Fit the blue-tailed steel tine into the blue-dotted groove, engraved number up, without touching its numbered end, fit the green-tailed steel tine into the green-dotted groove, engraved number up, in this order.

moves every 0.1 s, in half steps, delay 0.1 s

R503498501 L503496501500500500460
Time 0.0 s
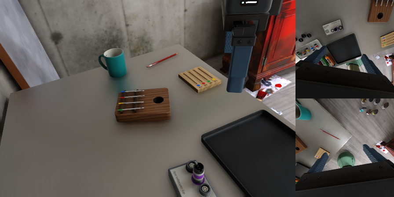C538 R518544485500600500524500597110e629505545 L530546327500600500524500597110e613510233

L499500507500500500460
L492504517499498498460
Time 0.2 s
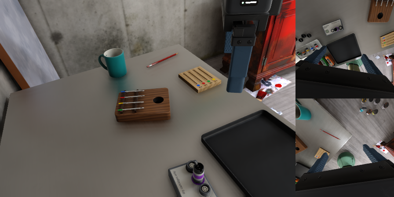C538 R518544485500600500524500597110e629505545 L530546327500600500524500597110e613510233

L477514535499498494460
R503498503 L461522553498496490463
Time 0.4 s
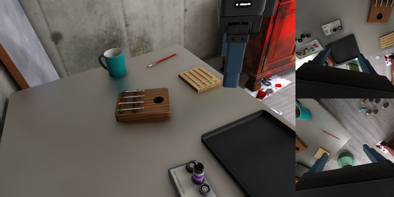C538 R518544485500600500524500597110e629505545 L528547329501600500523500597076e612509234

L450532567498496486500
L443534573498496486500e417484592
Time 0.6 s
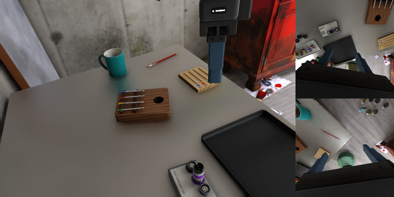C538 R518544485500600500524500597110e629505545 L523551335506600499522500598058e606508240

L442536575498494486500e418488598
L443534577498494486500e416496605
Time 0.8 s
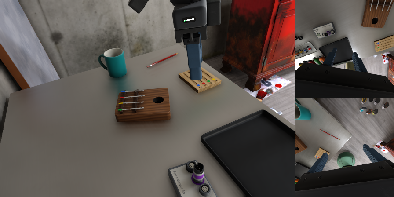C538 R518544485500600500524500597110e629505545 L516555343512599498520499598050e599506248

L443536577498494486500e418506609
L442534575499494487500e422512611
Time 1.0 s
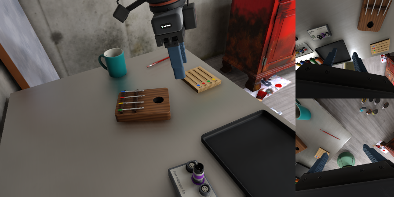C538 R518544485500600500524500597110e629505545 L510559351518598498518499598050e591505258

L441536576499496487500e424518617
R503496501 L441536576498496486500e428524624
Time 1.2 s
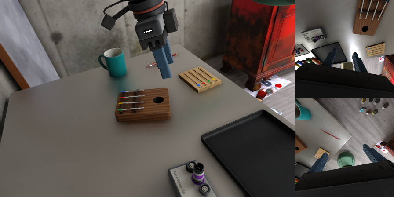C538 R518544485500600500524500597110e629505545 L504563358523597498516499599050e584505268

L441536578498494486500e429530632
L443534577496494486500e435536636
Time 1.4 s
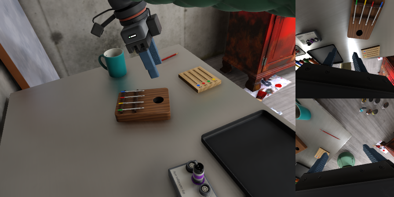C538 R518544485500600500524500597110e629505545 L497567366529596497514499599050e577507279

L441534578498494486500e438544646
L441534578498496486500e445552653
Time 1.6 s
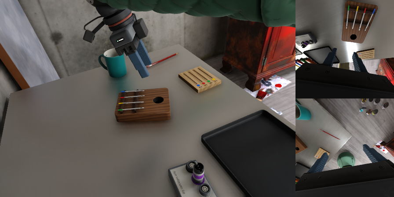C538 R518544485500600500524500597110e629505545 L490571375534594497512499599050e571509291

L444542574499496487500e452562657
L449550570498494486500e458572667
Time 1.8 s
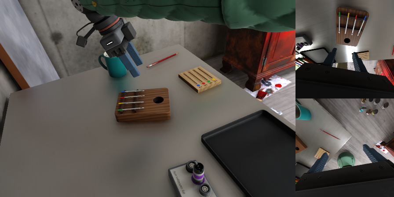C538 R518544485500600500524500597110e629505545 L484575383539592497510499599050e566513304

L463554548496494486500
L480558529497496488500
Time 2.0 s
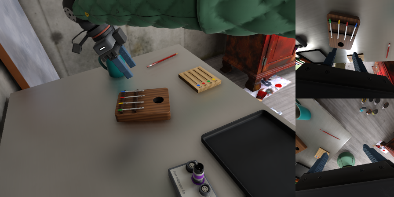C538 R518544485500600500524500597110e629505545 L478581390545589497507499600050e562519318

L496548511499498494500
L503532501500498496500
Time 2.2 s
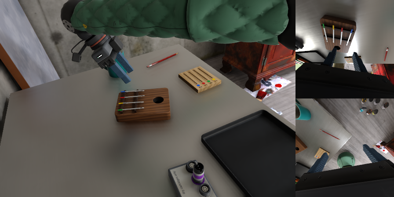C538 R518544485500600500524500597110e629505545 L476588392549587497506500600050e561525327

R503496497 L505516496
L503510497
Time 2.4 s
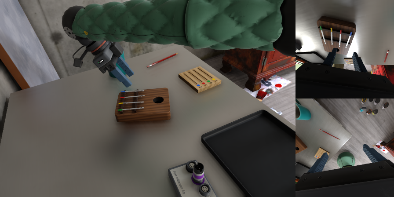C538 R518544485500600500524500597110e630505545 L477590392550587497506500600050e560528329

L504504498
R502498499
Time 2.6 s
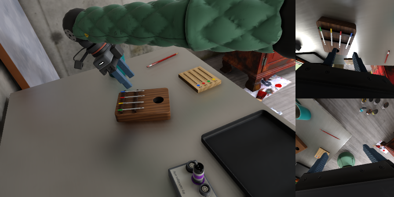C538 R518544485500600500524500597110e630505545 L477591392550587497505500600050e560529329

L504498498
hold
hold
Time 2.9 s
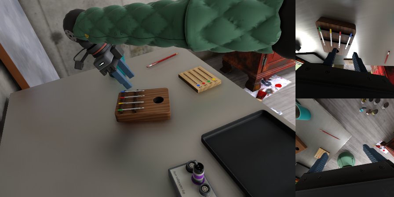C538 R518544485500600500524500597110e630505545 L477592392550587497505500600050e560529329

hold
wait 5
L505508502500500500466
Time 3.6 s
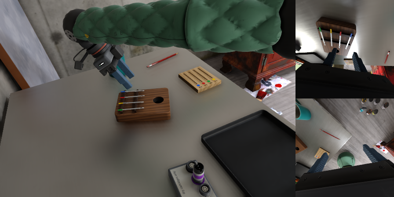C538 R518544485500600500524500597110e629505545 L477592392550587497505500600050e560529329

L506518504
L507528506
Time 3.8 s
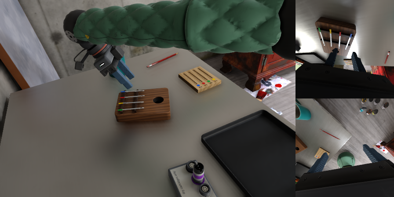C538 R518544485500600500524500597110e629505545 L477593393550587497505500600033e560529329

L505530506
L507528506e494532549
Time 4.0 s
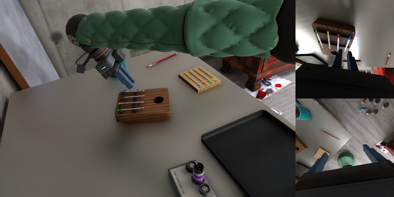C538 R518544485500600500524500597110e630505545 L477596393550587497505500600016e560531330

L505520502
L504512500
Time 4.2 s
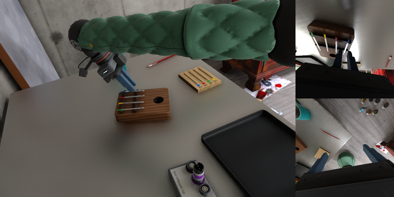C538 R518544485500600500524500597110e630505545 L477599394550586497505500600016e560532330

L504512498
L504506498
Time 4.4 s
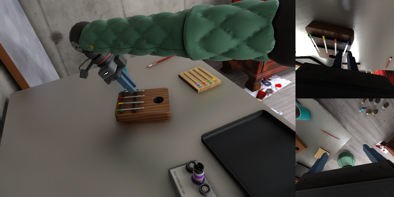C538 R518544485500600500524500597110e630505545 L477601394550587497505500600016e560533331

hold
hold
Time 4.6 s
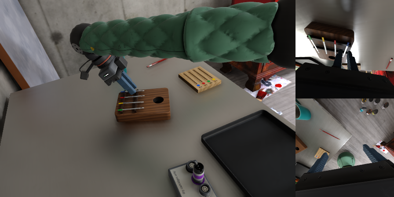C538 R518544485500600500524500597110e630505545 L477602394550587497505500600016e559533331

L504496498500500500484
hold
hold
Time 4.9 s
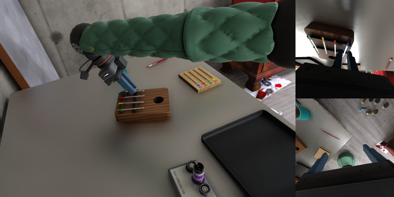C538 R518544485500600500524500597110e630505545 L477602394550587497505500600016e559533331

hold
hold
